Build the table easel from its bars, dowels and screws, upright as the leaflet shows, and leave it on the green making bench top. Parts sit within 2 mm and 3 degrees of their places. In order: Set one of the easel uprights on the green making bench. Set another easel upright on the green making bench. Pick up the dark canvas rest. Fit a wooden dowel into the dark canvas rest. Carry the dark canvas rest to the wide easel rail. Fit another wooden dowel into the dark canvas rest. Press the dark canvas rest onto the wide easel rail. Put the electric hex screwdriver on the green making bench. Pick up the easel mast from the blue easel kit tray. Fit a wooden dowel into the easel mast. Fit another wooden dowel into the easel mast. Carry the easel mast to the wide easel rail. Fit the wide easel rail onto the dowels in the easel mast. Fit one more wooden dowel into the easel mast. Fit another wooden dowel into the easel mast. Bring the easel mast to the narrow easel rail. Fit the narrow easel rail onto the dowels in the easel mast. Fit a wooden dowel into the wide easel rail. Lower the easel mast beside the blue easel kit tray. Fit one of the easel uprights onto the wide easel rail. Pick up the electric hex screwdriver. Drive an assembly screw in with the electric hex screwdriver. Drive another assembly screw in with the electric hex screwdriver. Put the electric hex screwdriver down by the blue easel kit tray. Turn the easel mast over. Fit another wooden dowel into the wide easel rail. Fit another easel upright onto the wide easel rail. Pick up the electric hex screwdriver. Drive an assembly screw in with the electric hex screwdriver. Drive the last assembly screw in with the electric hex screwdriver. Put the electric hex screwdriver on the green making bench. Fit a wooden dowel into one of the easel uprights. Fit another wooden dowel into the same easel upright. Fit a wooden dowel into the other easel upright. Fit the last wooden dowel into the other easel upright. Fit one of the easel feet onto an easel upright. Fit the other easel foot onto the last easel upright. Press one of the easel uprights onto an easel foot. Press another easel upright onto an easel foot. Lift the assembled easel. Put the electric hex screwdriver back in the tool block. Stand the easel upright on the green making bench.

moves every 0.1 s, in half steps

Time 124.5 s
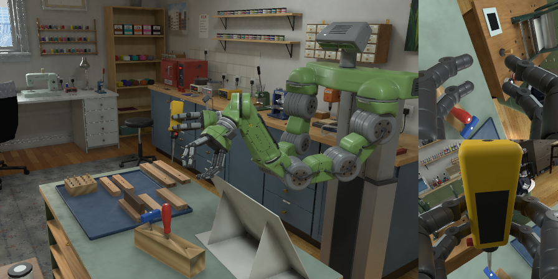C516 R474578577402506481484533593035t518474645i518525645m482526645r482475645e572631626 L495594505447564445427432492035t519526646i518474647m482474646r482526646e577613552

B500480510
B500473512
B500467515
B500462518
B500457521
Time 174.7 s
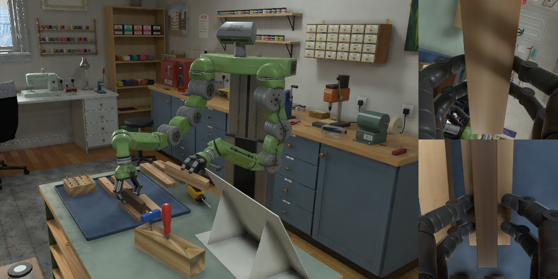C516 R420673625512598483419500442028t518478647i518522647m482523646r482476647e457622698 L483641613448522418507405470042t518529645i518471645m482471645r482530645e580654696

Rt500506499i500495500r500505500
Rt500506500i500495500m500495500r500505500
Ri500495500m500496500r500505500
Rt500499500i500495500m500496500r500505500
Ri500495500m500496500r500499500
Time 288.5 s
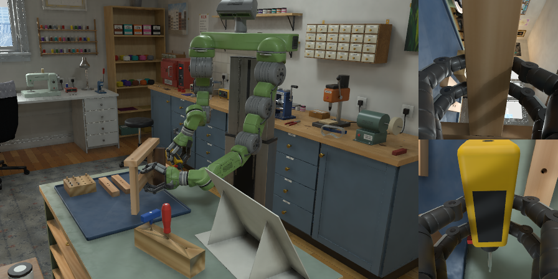C516 R462650686460592504569527568034t518476645i518526646m482526646r482476645e496609759 L439646616401503510497400500042t517530644i518471644m482471644r482529645e550621666

R411456530526488526500e501474482 Li503560455m503561455r503439456e497494497
R413454521528490523500e498478470 Li503560455m503561455r503439456e499500498
R419456514527492521500e495484463 Li503560455m503561455r503439456
R434462509521494517500t500545471e494488467 Li503560455m503561454r503439455
R457474506514496511500e494488476 Li503560455m503561455r503439456e497502499
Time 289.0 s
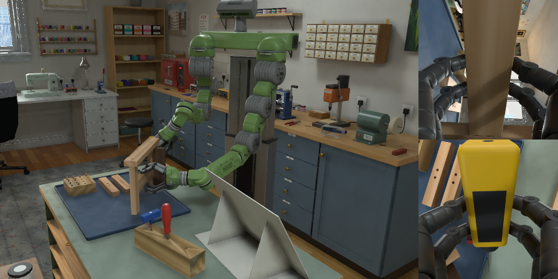C516 R441640690445582518559522578034t518476645i518526646m482526646r482476645e496604753 L439646616401503510497400500042t517530644i518471644m482471644r482529645e550620665

R470480502510498509500 L511496504i503560455m503561455r503439456
R476476500507498510500 L522496506503498501500i503560455m503561455r503439456
R464462494506498515500 L544496507501494502500i503560455m503561454r503439455
R444448487511498519500 L568500512501492502500i503560455m503561455r503439456
R426434480513496525500 L590502515503490501500i503560455m503561454r503439455
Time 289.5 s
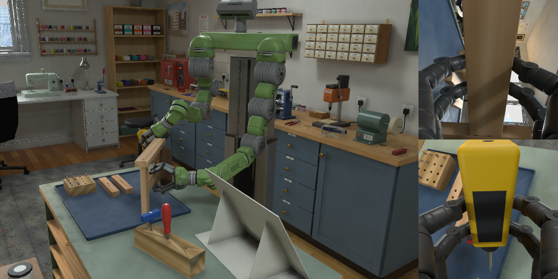C516 R429631688435572524555523581034t518476645i518526646m482526646r482476645e494602747 L450647618400503505497400501042t517530644i518471644m482471644r482529645e557625672

R418430477514496527500 L599502516503488501500i503560455m503561455r503439456
R416430473514494527500 L603502516503488501500i503560455m503561455r503439456
R413434471516492526500 L604504518503488501500i503560455m503561455r503439456
R408444468517490528500 L597506517502490504500i503560455m503561454r503439455
R403452464517488528500 L587512514502492504500i503560455m503561455r503439456
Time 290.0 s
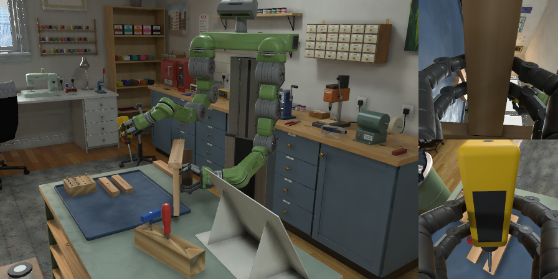C516 R404615680419551528544522587034t518476645i518526646m482526646r482476645e487600732 L476649621400503494497400500042t517530644i518471644m482471644r482529645e573629690

R402468460518486525500 L564520511503494501500i503560455m503561455r503439456
R400484456519484524500 L538532507503496501500i503560455m503561455r503439456
R401504454519482522500 L519538505i503560455m503561455r503439456
R401520454520480520500 L508536503i503560455m503561455r503439456
R406536456519480518500 L503528501502498499500i503560455m503561455r503439456
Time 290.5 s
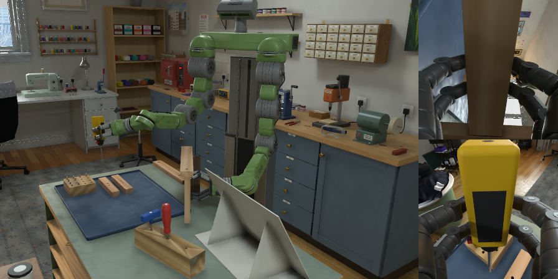C516 R377614668408530524529512595034t518476645i518526646m482526646r482476645e476601720 L484658622400502492498400499042t517530644i518471644m482471644r482529645e575630694

R412548458518480516500 L501520502i503560455m503561455r503439456
R419556459516478512500 L502510504i503560455m503561455r503439456
R425560463515478509500 L502504504i503560455m503560455r503439456
R441552471511482506500 Li503560455m503560455r503439455
R462536482506488504500 Li503560455m503560455r503439455
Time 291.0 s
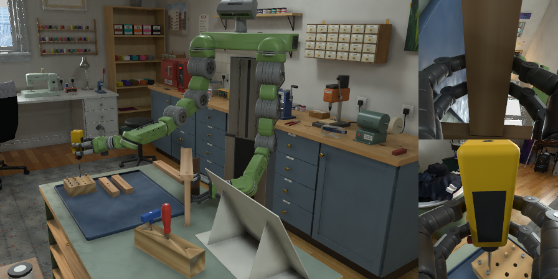C516 R357628657403518514514500599034t518476645i518526646m482526646r482476645e464601710 L483660622400503491498400499042t517530644i518472644m482471644r482530645e575630693

R483518490503492503500 Li503560456m503560455r503439456
R495506498t500545472m500440449r500558454 Li503560456m503560455r503439456
Li503560456m503560455r503439456
Li503560455m503560455r503439455
Li503560455m503560455r503439455
Li503560455m503560455r503439455
Li503560456m503560455r503439456
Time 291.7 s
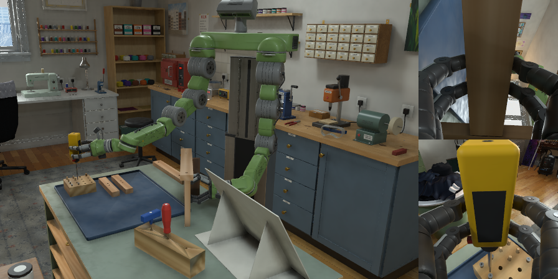C516 R355630656402517511511499599034t518476645i518526646m482526646r482476645e462601709 L483660622400503491498400499042t517530644i518472644m482471644r482530645e575630693

R503500503 Li503560456m503560455r503439456
R503502503500498500500 Li503560455m503560455r503439455
R503506503499498498500 Li503560455m503560455r503439455
R502508504499498498500 Li503560455m503560455r503439455
R501510502 Li503560456m503560455r503439456
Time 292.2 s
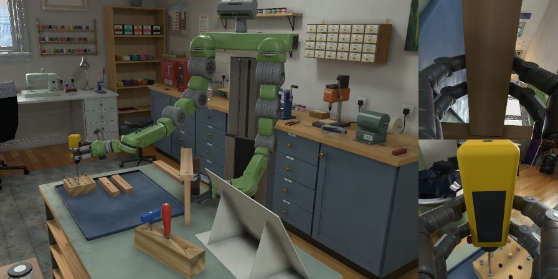C516 R355632657402518510510499599034t518476645i518526646m482526646r482476645e463601710 L483660622400503491498400499042t517530644i518472644m482471644r482530645e575630693

R501508502 Li503560456m503560455r503439456
R503504501 Li503560455m503560455r503439455
R503504503 Li503560455m503560455r503439455
R503506503 Li503560455m503560455r503439455
R501504502 Li503560456m503560455r503439456
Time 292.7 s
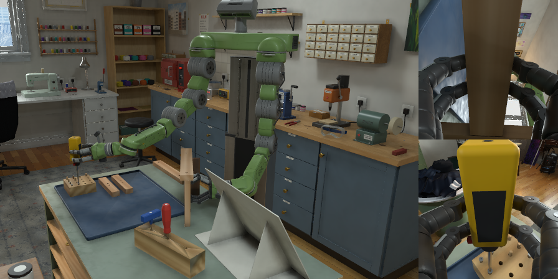C516 R355635657402518510510499600034t518476645i518526646m482526646r482476645e462602709 L483660622400503491498400499042t517530644i518472644m482471644r482530645e575630693

R501502502 Li503560456m503560455r503439456
Li503560455m503560455r503439455
Li503560455m503560455r503439455
Li503560455m503560455r503439455
Li503560455m503560455r503439455
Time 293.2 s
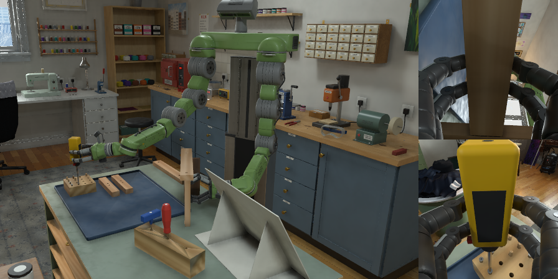C516 R355635657402518510510499600034t518476645i518526646m482526645r482476645e462602709 L483660622400503491498400499042t517530644i518472644m482471644r482530645e575630693

L502502504i503560455m503560455r503439456
Li503560455m503560455r503439455
R501494502 Li503560455m503560455r503439455
R502488504 Li503560455m503560455r503439455
R501480502 Li503560455m503560455r503439455
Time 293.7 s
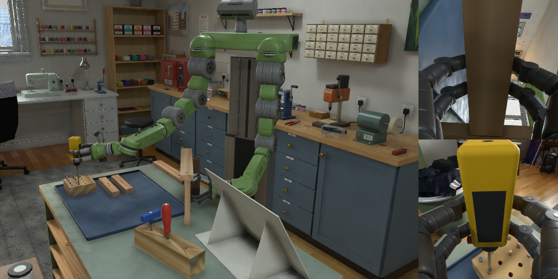C516 R355634657402518510510499600034t518476645i518526646m482526645r482476645e462602709 L483660622400503491498400499042t517530644i518472644m482471644r482530645e575630693

R501474502 Li503560455m503560455r503439455
R503482501 Li503560455m503560455r503439455
R503490501 Li503560455m503560455r503439455
Li503560455m503560455r503439455
Li503560455m503560455r503439455
Rt500545473m500441448 Li503560455m503560455r503439455
Li503560455m503560455r503439455
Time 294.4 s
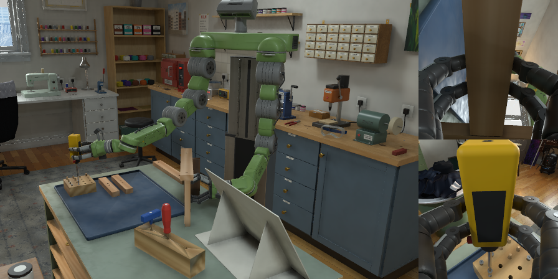C516 R355631657402518510510499600034t518476645i518526646m482526645r482476645e463601710 L483660622400503491498400499042t517530644i518472644m482471644r482530645e575630693

R503492501 Li503560455m503560455r503439455
R503486501 Li503560455m503560455r503439455
R502476504 Li503560455m503560455r503439455
R502464504 Li503560455m503560455r503439455
R505452502 Li503560455m503560455r503439455
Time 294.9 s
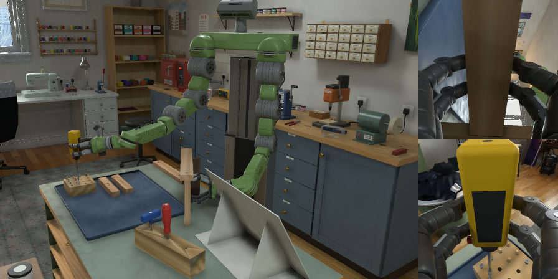C516 R355626657402518510510499600034t518476645i518526646m482526645r482476645e463601711 L483660622400503491498400499042t517530644i518472644m482471644r482530645e575630693

R513442501500498500500 Li503560455m503560455r503439455
R531438502500496500500 Li503560455m503560455r503439455
R553434501500492500500 Li503560455m503560455r503439455
R574436500500490500500 Li503560455m503560455r503439455
R591438499500488500500 Li503560455m503560455r503439455
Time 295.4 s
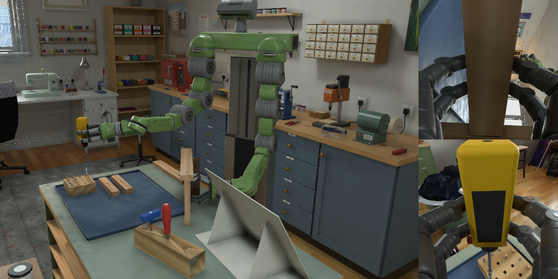C516 R368610656402519503503499600034t518476645i518526646m482526645r482476645e472601717 L483660622400503491498400499042t517530644i518472644m482471644r482530645e575630693

R598440499500486500500 Li503560455m503560455r503439455
R600442498500486500500 Li503560455m503560455r503439455
R600444500500486500500 Li503560455m503560455r503439455
R600446500500486500500e543492542 Li503560455m503560455r503439455
R600448500501486502500e540488541 Li503560455m503560455r503439455e498500496
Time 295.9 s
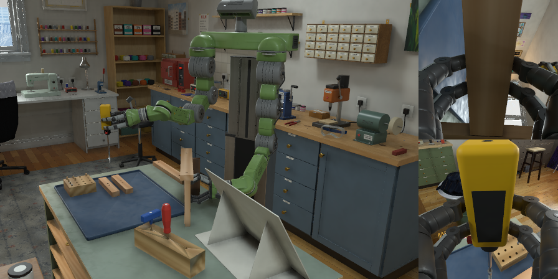C516 R395595655403519489488499599034t518476645i518526646m482526645r482476645e485601730 L483660622400503491498400499042t517530644i518472644m482471644r482530645e575629693

R601452497501486502500 Li503560455m503560455r503439455
R606458497500486500500 Li503560455m503560455r503439455
R606458497498484501500 Li503560455m503560455r503439455
R607464499500484500500e523508532 Li503560455m503560455r503439455e501500502
R608468498500484500500 Li503560455m503560455r503439455
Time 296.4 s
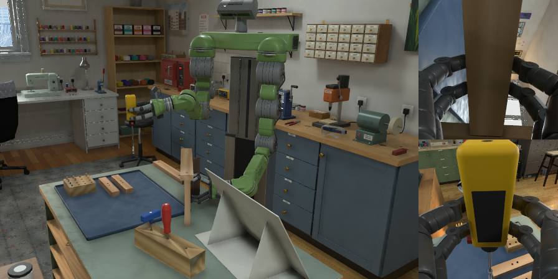C516 R423585654405519474474499596034t518476645i518526646m482526645r482476645e493600741 L483660622400503491498400499042t517530644i518472644m482471644r482530645e575630693

R610474498500484500500 Li503560455m503560455r503439455
R610478498501484502500e511504519 Li503560455m503560455r503439455
R610482498501484502500e510512513 Li503560455m503560455r503439455e501504502
R612486497500484500500 Li503560455m503560455r503439455
R612490497500484500500 Li503560455m503560455r503439455
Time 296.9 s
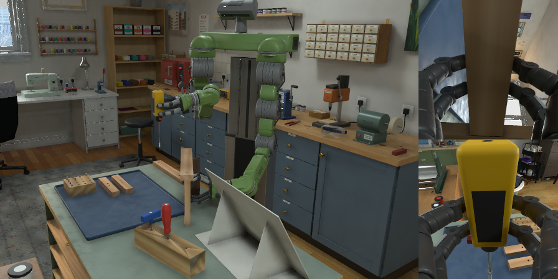C516 R453580652410519460459499591034t518476645i518526646m482526645r482476645e496602746 L483660622400503491498400499042t517530644i518472644m482471644r482530645e575630693

R613494499498484501500 Li503560455m503560455r503439455
R608496498498484501500 Li503560455m503560455r503439455
R601498497501484502500 Li503560455m503560455r503439455
R582500499501488502500 Li503560455m503560455r503439455
R556500499500492500500 Li503560455m503560455r503439455
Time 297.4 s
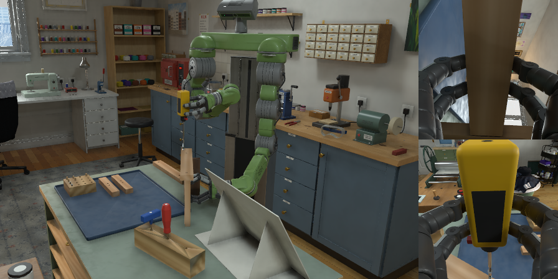C516 R478580651416518448447499585034t518476645i518526646m482526645r482476645e498601746 L483660622400502491498400499042t517530645i518472644m482471644r482530645e575630693

R530500500 Li503560455m503560455r503439455
R513498501500498500500 Li503560455m503560455r503439455
Li503560455m503560455r503439455
Li503560455m503560455r503439455
Li503560455m503560455r503439455
Li503560455m503560455r503439455
Li503560455m503560455r503439455
R500500504 Li503560455m503560455r503439455
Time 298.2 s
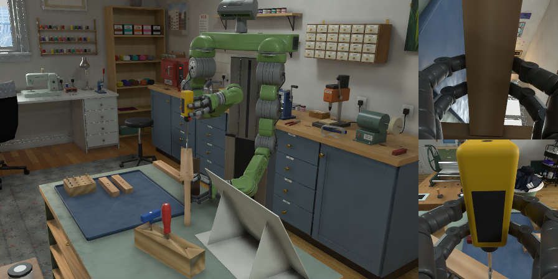C516 R481580651417518447446499584034t518476645i518526646m482526645r482476645e499601745 L483660622400503491498400499042t517530644i518472644m482471644r482530645e575630693

Li503560455m503560455r503439455
Li503560455m503560455r503439455
Li503560455m503560455r503439455
Rt500545474 Li503560455m503560455r503439455
Li503560455m503560455r503439455
R499500503497500499500 Li503560455m503560455r503439455
R495500504 Li503560455m503560455r503439455
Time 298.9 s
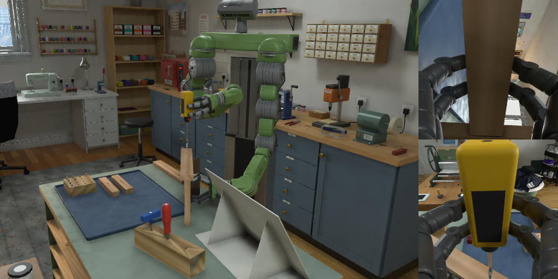C516 R480580651417518447446500584034t518476645i518526646m482526645r482476645e499601746 L483660622400503491498400499042t517530644i518472644m482471644r482530645e575630693

R496500506499500498500 Li503560455m503560455r503439455
R500498504 Li503560455m503560455r503439455
Li503560455m502560455r503439455
Li503560455m502560455r503439455
Li503560455m502560455r503439455
R501498502 Li503560455m502560455r503439455
R500498500 Li503560455m502560455r503439455
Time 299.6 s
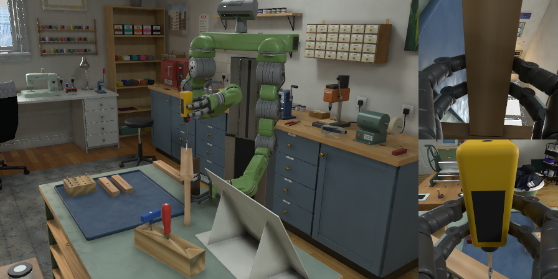C516 R480581651417518447446500584034t518476645i518526646m482526645r482476645e498601746 L483660622400503491498400499042t517530644i518472644m482471644r482530645e575630693

R500500500499500503500 Li502560455m502560455r503439455
R500500500 Li502560455m502560455r503439455
R503504501 Li502560455m502560455r503439455
R501508502 Li502560455m502560455r503439455
R501512502 Li502560455m502560455r503439455
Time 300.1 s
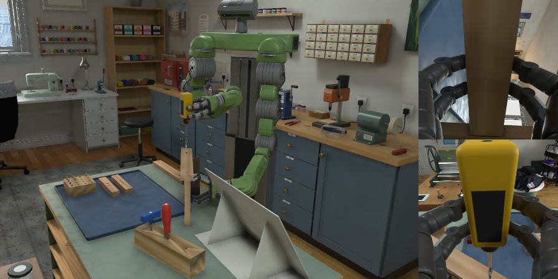C516 R480582651417517447446499584034t518476645i518526646m482526645r482476645e498602746 L483660622400503491498400499042t517530644i518472644m482471644r482530645e575630693

R502514504 Li502560455m502560455r503439455
R502516504 Li502560455m502560455r503439455
R502516504 Li502560455m502560455r503439455
R499514503 Li502560455m502560455r503439456
R501510502 Li502560455m502560455r503439455
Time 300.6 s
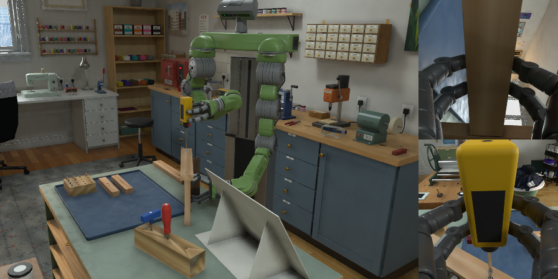C516 R480587651417517447446499584034t518476645i518526646m482526645r482476645e498603747 L483660622400503491498400499042t517530644i518472644m482471644r482530645e575630693

R502506504 Li502560455m502560455r503439455
R502502504 Li502560455m502560455r503439455
R501500502 Li502560455m502560455r503439455
R501500502 Li502560455m502560455r503439456
R502502504 Li502560455m502560455r502439456
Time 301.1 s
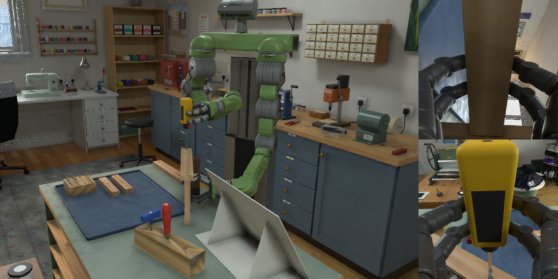C516 R480588651417517447446500584034t518476645i518526646m482526645r482476645e497603748 L483660622400503491498400499042t517530645i518472644m482471644r482530645e575630693

Li502560455m502560455r502439455
R501500502 Li502560455m502560455r502439455
R501500502 Li502560455m502560455r502439455
R502502504 Li502560455m502560455r502439456
R502502504 Li502560455m502560455r502439455
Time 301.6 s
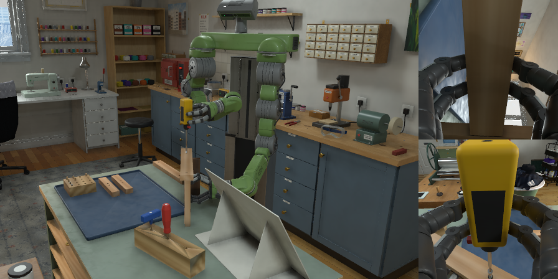C516 R480589651417517447446500584034t518476645i518526646m482526645r482476645e497603748 L483660622400503491498400499042t517530644i518472644m482471644r482530645e575630693

Li502560455m502560455r502439455
R499502503 Li502560455m502560455r502439456
Li502560455m502560455r502439456
R501504502 Li502560455m502560455r502439456
Li502560455m502560455r502439456
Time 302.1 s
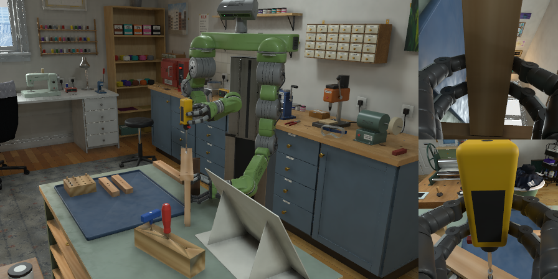C516 R480589651417517447446500584034t518476645i518526646m482526645r482476645e497604748 L484660622400503491498400499042t517530644i518472644m482471644r482530645e575630693

R501506502 Li502560455m502560455r502439456
R501508502 Li502560455m502560455r502439456
Li502560455m502560455r502439456
R499510503 Li502560455m502560455r502439456
R499510503 Li502560455m502560455r502439456
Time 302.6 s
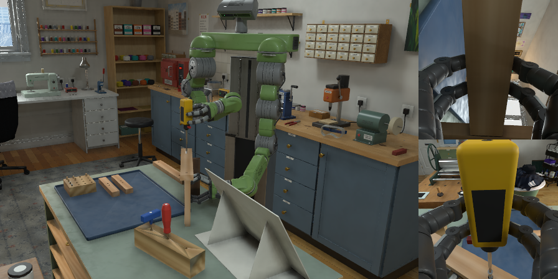C516 R480589651417517446446500584034t518476645i518526646m482526645r482476645e497604748 L484660622400502491498400499042t517530644i518472644m482471644r482530645e575630693

Li502560455m502560455r502439456
R501512502 Li502560455m502560455r502439456
Li502560455m502560455r502439456
R498512501 Li502560455m502560455r502439456
R498512501 Li502560455m502560455r502439456
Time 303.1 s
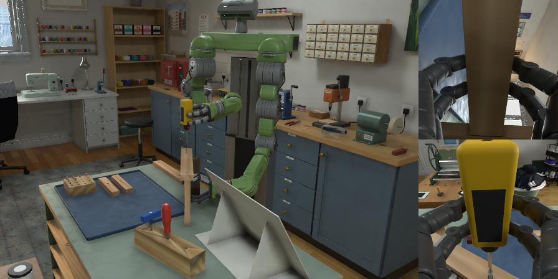C516 R480589651417516446445500584034t518476645i518526646m482526645r482476645e497604748 L484660622400502491498400499042t517530644i518472644m482471644r482530645e575630693

Li502560455m502560455r502439456
Li502560455m502560455r502439456
Li502560455m502560455r502439456
Li502560455m502560455r502439456
R499510503 Li502560455m502560455r502439456
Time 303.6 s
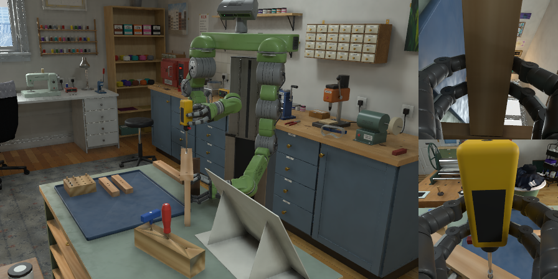C516 R480590651417517446445500584034t518476645i518526646m482526645r482476645e497604749 L484660622400503491498400499042t517530644i518472644m482471644r482530645e575630693

Li502560455m502560455r502439456
R501510502 Li502560455m502560455r502439456
R501510502 Li502560455m502560455r502439456
R499510503 Li502560455m502560455r502439456
R498512501 Li502560455m502560455r502439456
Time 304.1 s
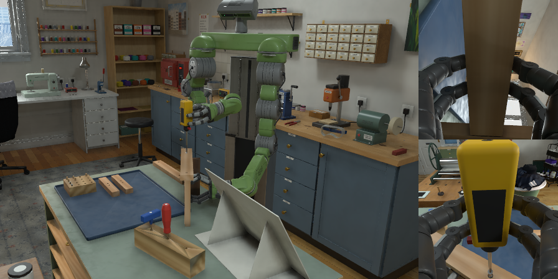C516 R480590651418517446445500584034t518476645i518526646m482526645r482476645e497604749 L484660622400502491498400499042t517530644i518472644m482471644r482530645e575630693

Rt500544475i500439449m500441448 Li502560455m502560455r502439456
R499512503 Li502560455m502560455r502439456
R499512503 Li502560455m502560455r502439456
R499514503 Li502560455m502560455r502439456
Li502560455m502560455r502439456
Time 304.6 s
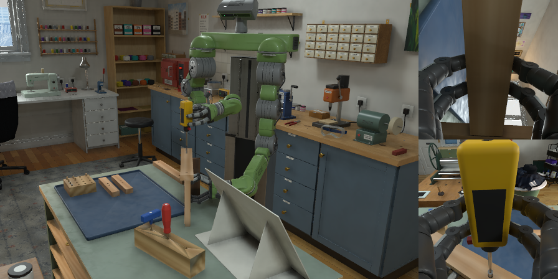C516 R480591651418516446445500583034t518476645i518526646m482526645r482476645e497604749 L484660622400502491498400499042t517530644i518472644m482471644r482530645e575630693

R499514503 Li502560455m502560455r502439456
R498514501 Li502560455m502560455r502439456
R498514501 Li502560455m502560455r502439456
R498514501 Li502560455m502560455r502439456
R499516503 Li502560455m502560455r502439456
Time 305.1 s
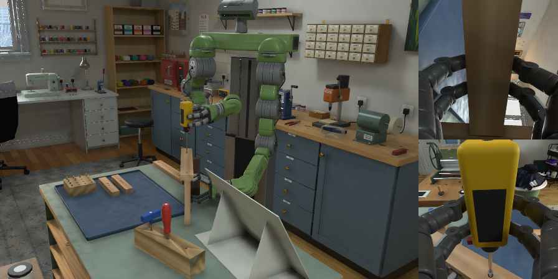C516 R480592651418516445445500583034t518476645i518526646m482526645r482476645e496605749 L484660622400502491498400499042t517530644i518472644m482471644r482530645e575630693

Li502560455m502560455r502439456
R499516503 Li502560455m502560455r502439456
R498516501 Li502560455m502560455r502439456
R498516501 Li502560455m502560455r502439456
R498516501 Li502560455m502560455r502439456
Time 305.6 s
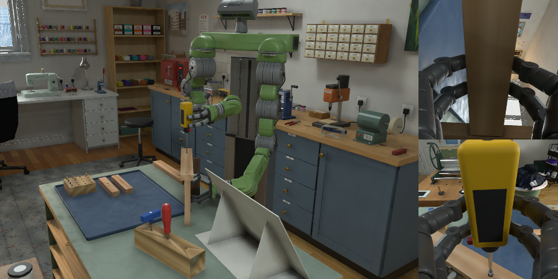C516 R480592651418516445445500583034t518476645i518526646m482526645r482476644e496605750 L484660622400502491498400499042t517530644i518472644m482471644r482530645e575630693

R499516503i500439448m500441447r500558456 Li502560455m502560455r502439456
R499516503 Li502560455m502560455r502439456
R498516501 Li502560455m502560455r502439456
R498516501 Li502560455m502560455r502439456
R497516503 Li502560455m502560455r502439456
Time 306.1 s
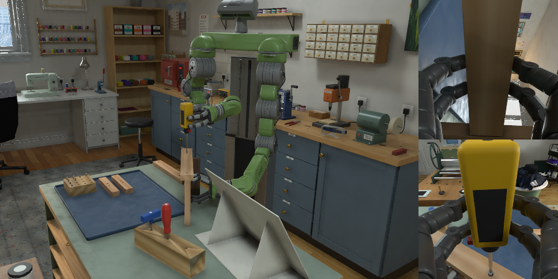C516 R480593651418516445444500583034t518476645i518526646m482526645r482476644e496605750 L484660622400502491498400499042t517530644i518472644m482471644r482530645e575630693

R497516503 Li502560455m502560456r502439456
R498518501 Li502560455m502560456r502439456
Li502560455m502560455r502439456
Li502560455m502560455r502439456
R497518503 Li502560455m502560455r502439456
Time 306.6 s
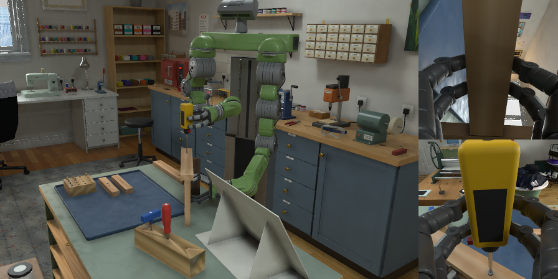C516 R480594651418516445444500583034t518476645i518526646m482526645r482476644e496605750 L484660622400502491498400499042t517530644i518472644m482471644r482530645e575630693

Li502560455m502560456r502439456
R498518501 Li502560455m502560456r502439456
R498518501 Li502560455m502560456r502439456
Li502560455m502560455r502439456
Li502560455m502560455r502439456
